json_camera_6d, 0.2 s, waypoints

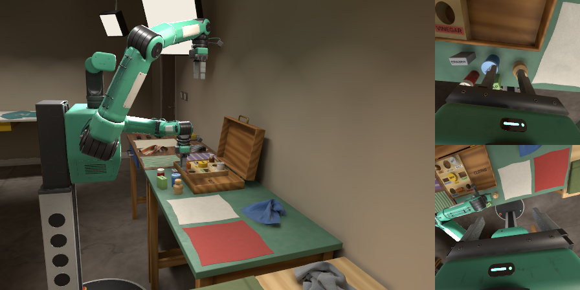R -82 -308 1446, -3 97 23, 29 23 -93, 110. L -182 116 1714, -4 97 24, 28 24 -93, 48. Base. Camera 648, 3 -97 -24
{"right": {"position": [-0.082, -0.308, 1.446], "rotation": [0.957, -0.036, 0.288, 0.288, 0.233, -0.929], "gripper": 0.110}, "left": {"position": [-0.182, 0.116, 1.714], "rotation": [0.958, -0.033, 0.286, 0.285, 0.238, -0.929], "gripper": 0.048}, "base": [0.000, 0.000, 0.000]}

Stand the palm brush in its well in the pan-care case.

{"right": {"position": [-0.082, -0.308, 1.446], "rotation": [0.957, -0.037, 0.288, 0.288, 0.234, -0.928], "gripper": 0.110}, "left": {"position": [-0.202, 0.125, 1.675], "rotation": [0.958, -0.024, 0.284, 0.282, 0.232, -0.931], "gripper": 0.048}, "base": [0.001, 0.000, 0.000]}
